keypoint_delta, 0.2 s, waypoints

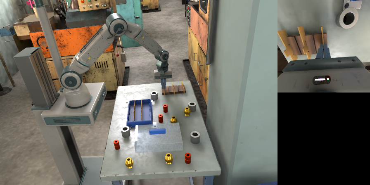R 81 760 1288, 0 100 -1, -100 0 3, 2. Base. Camera 796, -6 52 85, 99 11 0

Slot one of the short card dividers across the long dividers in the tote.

R500485499495500501504500501 B500500500
